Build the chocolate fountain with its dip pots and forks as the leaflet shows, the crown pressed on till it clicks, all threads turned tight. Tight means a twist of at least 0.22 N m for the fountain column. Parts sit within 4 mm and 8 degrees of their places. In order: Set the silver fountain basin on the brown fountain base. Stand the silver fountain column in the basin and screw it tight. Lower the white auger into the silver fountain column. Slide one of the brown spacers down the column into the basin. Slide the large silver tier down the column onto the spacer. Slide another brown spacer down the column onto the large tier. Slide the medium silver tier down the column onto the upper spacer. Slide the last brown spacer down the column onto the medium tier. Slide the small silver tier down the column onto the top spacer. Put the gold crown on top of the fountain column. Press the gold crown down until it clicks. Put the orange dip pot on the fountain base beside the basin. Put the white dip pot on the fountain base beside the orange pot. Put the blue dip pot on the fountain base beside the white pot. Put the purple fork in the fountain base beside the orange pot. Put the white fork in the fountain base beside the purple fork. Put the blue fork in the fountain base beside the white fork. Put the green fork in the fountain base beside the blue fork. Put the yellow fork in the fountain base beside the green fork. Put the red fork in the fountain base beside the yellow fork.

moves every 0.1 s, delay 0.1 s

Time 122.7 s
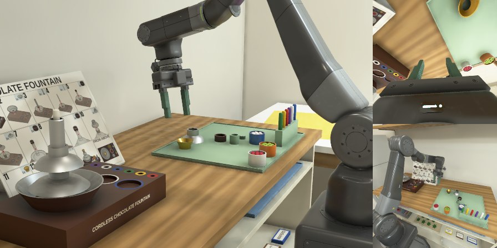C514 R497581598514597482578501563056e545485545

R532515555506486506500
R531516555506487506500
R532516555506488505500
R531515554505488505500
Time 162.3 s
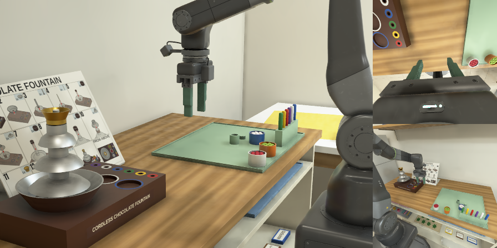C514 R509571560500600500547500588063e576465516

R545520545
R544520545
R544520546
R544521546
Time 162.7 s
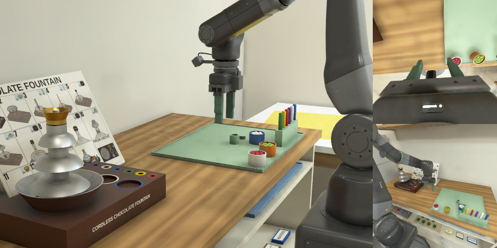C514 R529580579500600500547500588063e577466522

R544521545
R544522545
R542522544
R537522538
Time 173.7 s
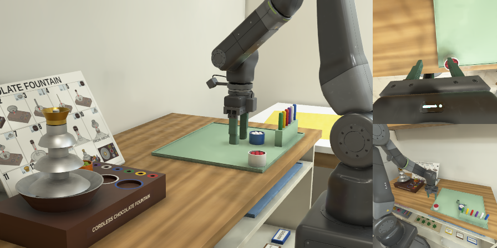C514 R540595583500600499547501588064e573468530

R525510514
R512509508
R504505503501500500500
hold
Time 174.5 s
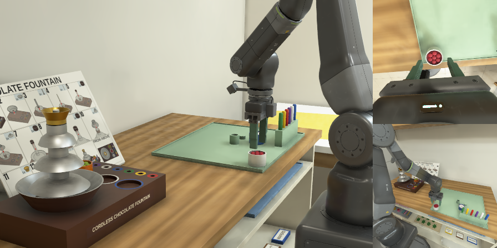C514 R552600589500600500547500588064e575469535

R500511500
R500517500
R500521499
R500518499
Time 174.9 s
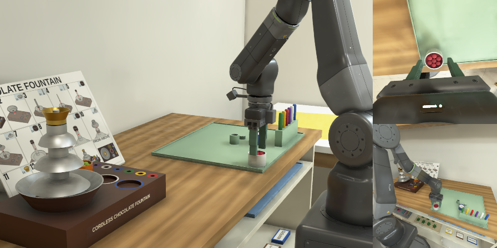C514 R552606589500600500547500588064e572471539

R500512499
R500505499
hold
hold
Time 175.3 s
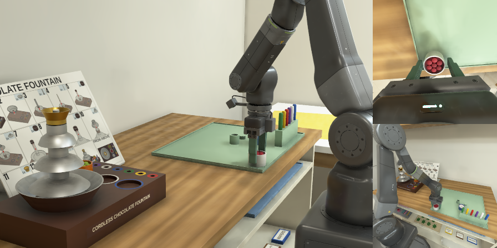C514 R552610589500600500547500588064e568473543

R501500500500500500483
hold
hold
R500499499
hold
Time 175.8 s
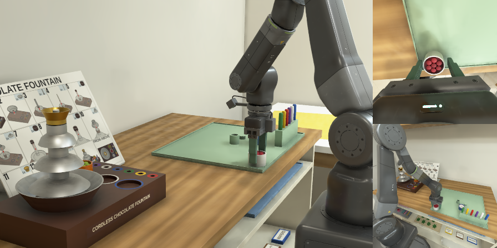C514 R552610589500600500547500588056e568473543

hold
hold
R500499499500500500495
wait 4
R500500499
R499500498
hold
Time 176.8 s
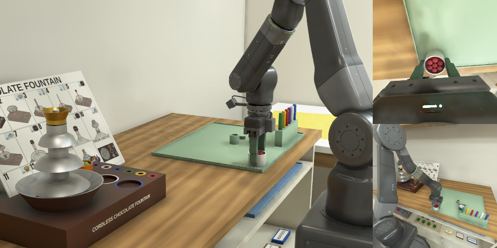C514 R552610589500600500547500588051e568473543

hold
hold
R500492498
R496485496
R483481487
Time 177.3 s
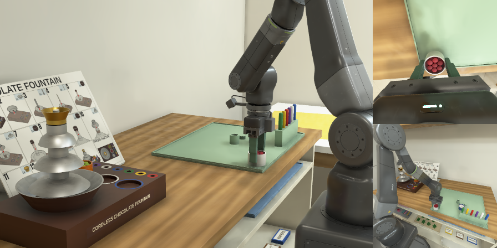C514 R551609589500600500547500588051e569473542

R469480477
R458482469
R452486464500500500500
R449489462
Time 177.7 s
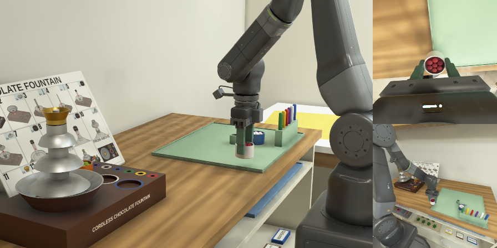C514 R542602582500600500547500588051e569470532

R449490463
R449490463
R448491463
R448492462
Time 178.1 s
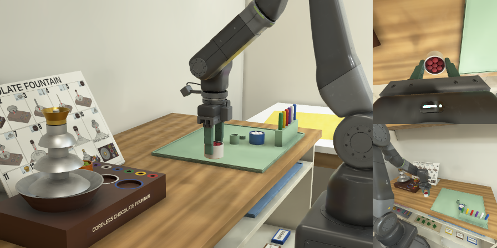C514 R516597565501600500547499588051e563470524

R448493462
R448493463
R448494463
R448494463
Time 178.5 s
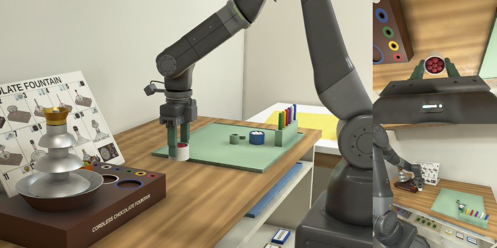C514 R493594549501600500547499588051e554472518

R449495463
R449496463
R451498464
R458500469
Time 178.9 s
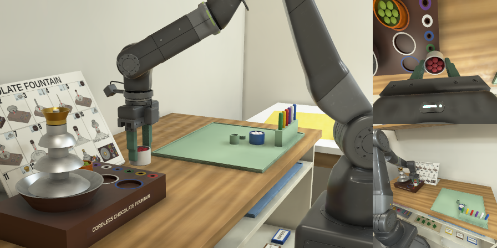C514 R470592533501600500547500588051e541478511

R466503475
R479505484
R490507492
R497504497
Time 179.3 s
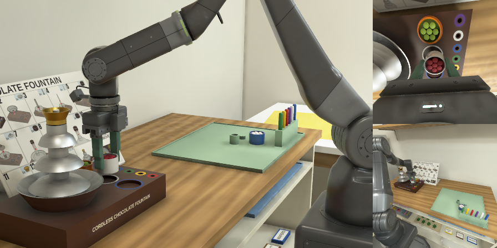C514 R454593522501600500547500588051e531485507

hold
R501499501
hold
hold
hold
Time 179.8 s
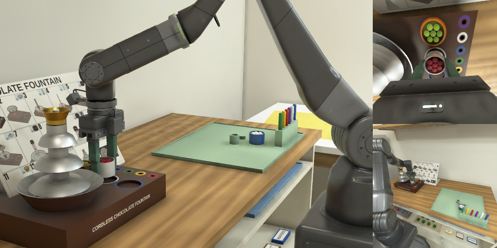C514 R453595522500600500547500588051e530486506

R502498501
hold
hold
R501499501
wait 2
R502505500
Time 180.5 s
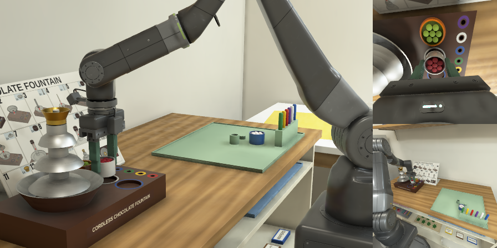C514 R453594522500600500547500588051e530486507

R502510500
R501511501
R501509501
R501506500
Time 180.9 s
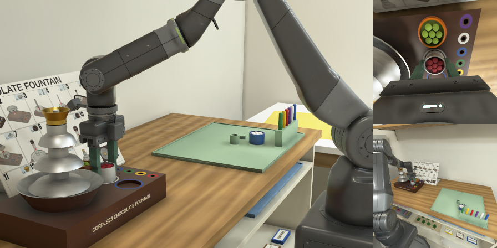C514 R453599522500600500547500588051e529487507

R502501500
hold
hold
R501500500500500500513
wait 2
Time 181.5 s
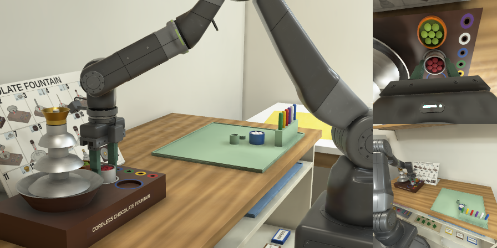C514 R453599522500600500547500588051e528488507

hold
hold
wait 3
R501491500
R502482502
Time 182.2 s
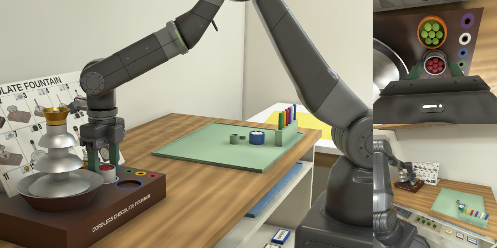C514 R453600522500600500547500588064e528488507

R507478507
R514480516
R526485531
R536490544
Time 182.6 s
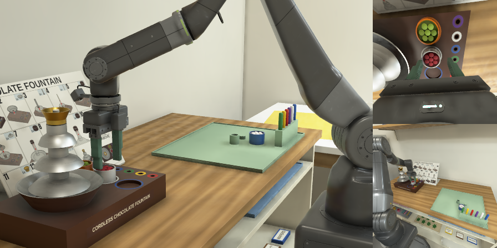C514 R456592525500600500547500588064e533484508

R542494550
R544497551
R544500552
R543500552
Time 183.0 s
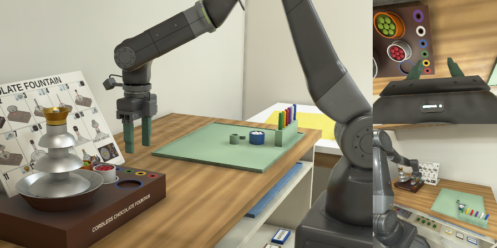C514 R474589545500600499547501588064e544477517

R543500552501500500500
R544501552
R543501552
R543502552
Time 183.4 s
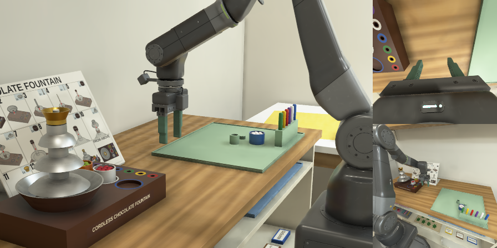C514 R493589568499600500547501588064e553474526

R543502552
R543503552
R543503552
R543503552
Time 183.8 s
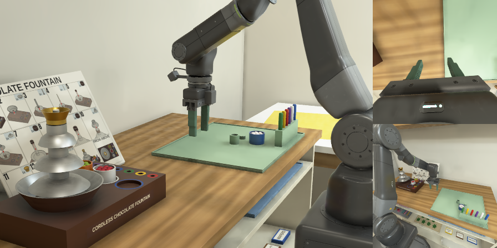C514 R510590588499600500547501588064e559474536

R543503552
R542504552
R542504552
R543505552
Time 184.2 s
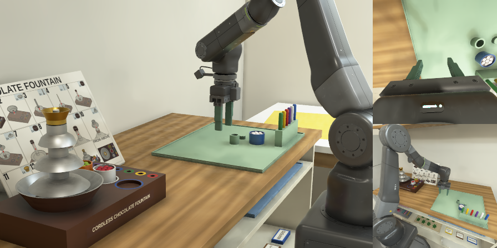C514 R529592610499600500547501588064e564476548

R543506551
R541507550
R536508544
R529509535
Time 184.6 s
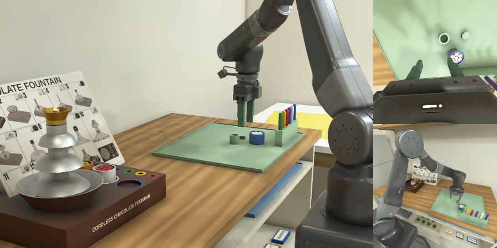C514 R550595635500600500547501588064e569482562

R519509522
R510508511
R504504504
R501501500
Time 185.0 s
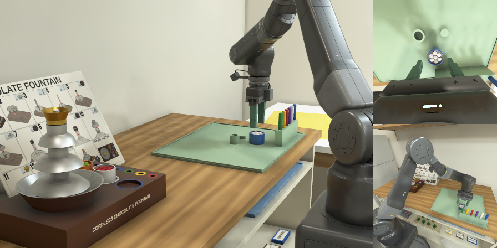C514 R560599646500600500547500588064e572487571

hold
hold
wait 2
R500499498
R499499497
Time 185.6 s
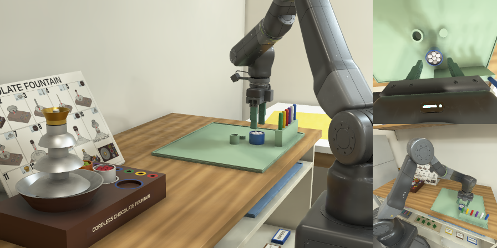C514 R560600646500600500547500588064e572488571

hold
hold
hold
R501505499
R500511499
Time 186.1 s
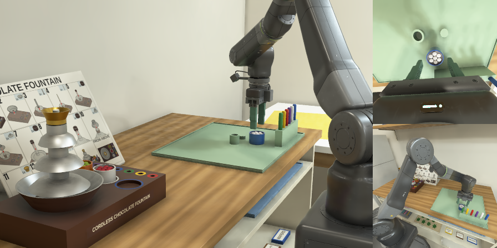C514 R560600646500600500547500588064e572487571

R500517499
R500520498
R501518499
R500511499
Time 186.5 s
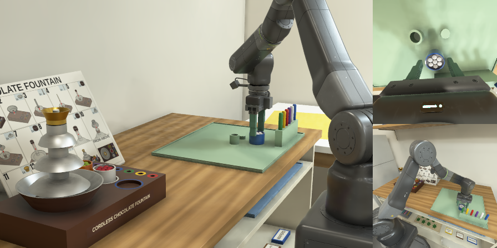C514 R559607646500600500547500588064e571490574

R500505499
hold
hold
R501499499500500500483
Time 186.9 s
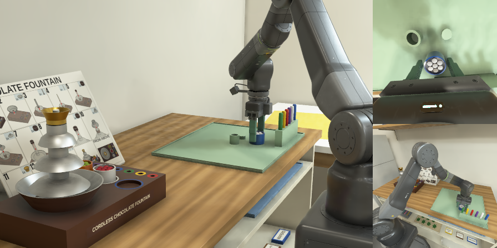C514 R559611646500600500547500588064e570492576

hold
hold
hold
hold
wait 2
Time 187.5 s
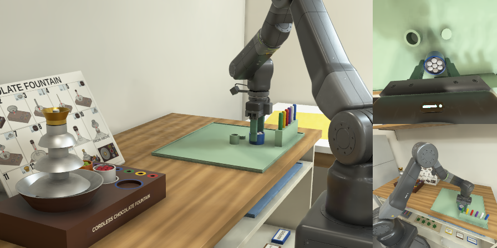C514 R560611646500600500547500588051e570492576

R500498499500500500494
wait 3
R500491498
R498482495
R490474483
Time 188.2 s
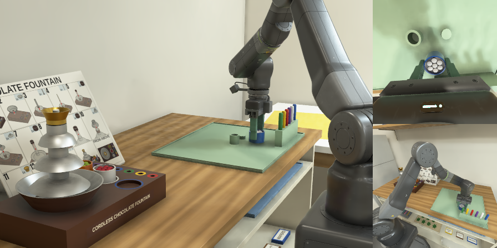C514 R559608646500600500547500588051e570491575

R481471469
R473475456
R469482449
R467487447
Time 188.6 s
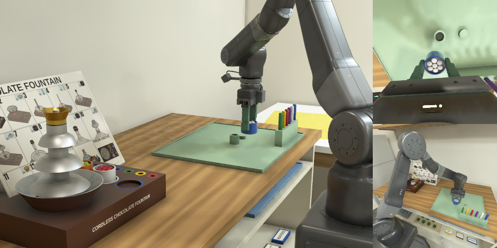C514 R549598631500600500547500588051e569483563

R466490447
R465492446
R465493445
R466494446
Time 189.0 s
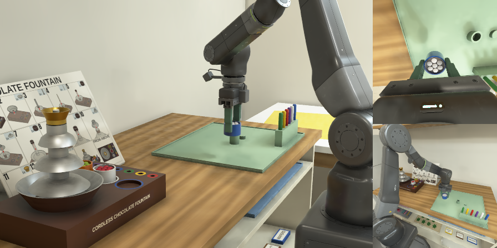C514 R534594609500600500547500588051e566475547

R466495446
R465495446
R465496446
R465496446
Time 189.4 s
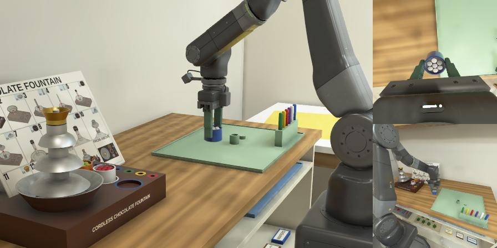C514 R518592585500600500547499588051e563472534

R465497446
R465497446
R465498446
R465498446
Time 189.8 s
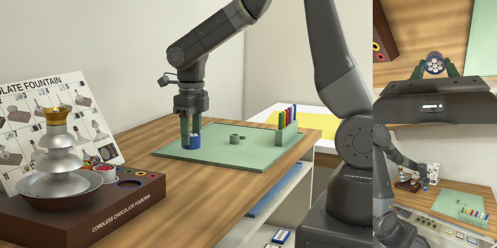C514 R504591565500600500547499588051e560471523

R465498446
R464499447
R464500447
R465501447
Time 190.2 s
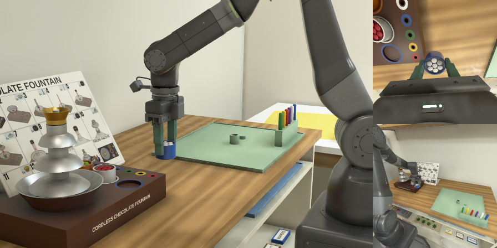C514 R486590539500600500547499588051e554472514

R466502448
R470504455
R476506464
R484507477
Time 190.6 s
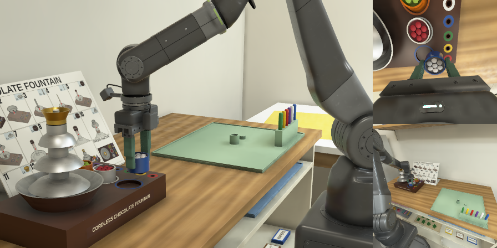C514 R472592518500600500547499588051e545476506

R492507488
R498504496
R500500499
hold
